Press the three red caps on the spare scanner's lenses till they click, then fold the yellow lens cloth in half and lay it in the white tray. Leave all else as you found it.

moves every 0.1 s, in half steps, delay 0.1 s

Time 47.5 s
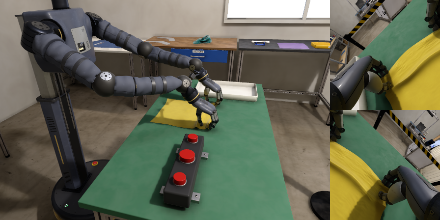C526 R544631472501600501599499485023t515528624i521568625m504565626r488565622l473567609e445571447 L559631525500600500409500542023t514472624i521434626m504435625r488436622l473434609e471570576

Rt502522493i499490497m500493497 Lt502485495i500506498m500504499
R502516496498500501500t502524492i499490497m500493497 L503508500t500500501i500502500r500502500l500502500
R504510495t502521494i500495499m500496499 L503502500t500504502i500500501m500499501
R506502498t501508497i500499500r500498500l500498500 L503498500t500506503i500499501r500502500l500502500
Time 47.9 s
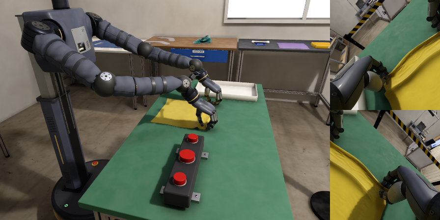C526 R543631472500600500599500484005t516538622i520558623m504559623r488560622l473563609e445572447 L559632525501600500409501542000t516456620i521442623m504442623r488441622l473439609e471570576

R503500498t500500501i500502501m500500501l500498500 Lt500506502m500499501r500502500l500502500
Rt500497501i500503501m500500501r500498500l500497500 Lt500505502m500500501l500502500
Rt499495502m500501501r500498500 Lt499504502i500498501
Rt500505499i500498500m500498500r500498500l500498500 Lt500494499i500503500m500502500
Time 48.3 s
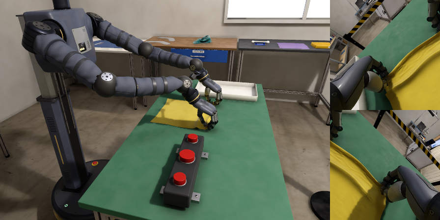C526 R544631472500600500599500485001t516542621i521558623m504558623r488559622l473561609e445572446 L560631525500600500409500542006t516462622i521441624m504441624r488443622l472441609e471570577

Rt502517493i500491498m500495499 Lt502481493i500510497m500506498r500501500l500501500
Rt503526487i499486495m501492497 Lt504469484i499518493m501510496r500502500l500502500
Rt503525487i499486495m501492497r500498500l500498500 Lt504473485i499516493m501509496r500503500
R498494501i499485494m501492497 L499492498i499517493l500502500
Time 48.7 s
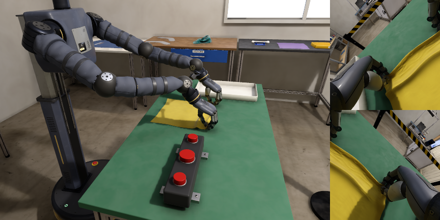C526 R544631471501600500599499485000t516544621i521558624m504556624r488557622l473559609e445571446 L560631525500600500409500542000t516456621i521443624m504445623r488444622l472443609e471570577

R497480502t504525486m500491497r500498500l500498500 L499480498m500507497
R491466505502496499500t504525486i500483493r500498500l500498500 L490466500499504498500t504475486m500508497r500501499l500502500
R479456509500490497500t504526486m500490496r500498500l500498500 L478456504498508497500i498518492r500502500
R467452510499488496500r500498500 L466452511498512497500t503475486m501508497
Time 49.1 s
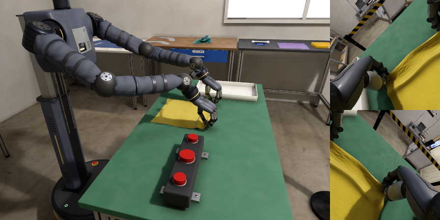C526 R543628472501600500599499486000t516545621i520558624m504556625r488555622l473556609e444571444 L559627524500600500410501543000t516454621i522443624m504446623r488447622l472445609e471571580

R460448513499486496500i499482493l500498500 L460448513498516497500i499519492l500501500
R460456511499486496500l500499500 L461456512498514497500t505475486
R471466508500488497500t504526485m501489495r500499500 L471466508499512498500
R482482503502492499500t504526485l500499500 L481480505499508498500t505474486
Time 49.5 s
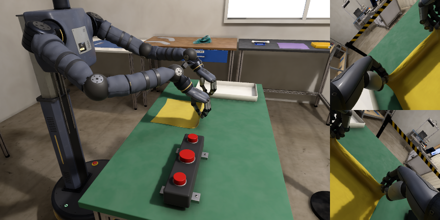C526 R536617474505600500600495495000t516545621i522558624m504556625r488553622l472554609e439570435 L552617527504600498414504551000t515454621i517443625m504447623r488448622l472446609e469574593

R494492502
Ll500501500
Lt505474485i502520492m500508497r500501500
hold
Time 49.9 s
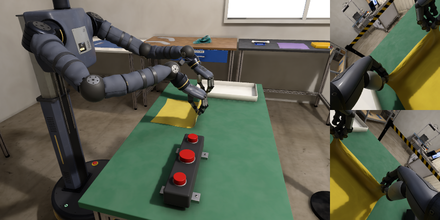C526 R534615475505600501600495499000t516545621i523557624m505555625r488552622l472553609e438570432 L549614527504600497416505554000t515454621i517443625m504447624r488448622l472447609e469575596

R490494503500502500500 L490494503500498500500
R473484508500508500500e492496486 L476484508500494500500t505473484i503520491m501508496r500501499l500501500
R455472514499512498500e487496480 L458472517500490500500
R440464521499516498500e483500478 L440462521499486498500
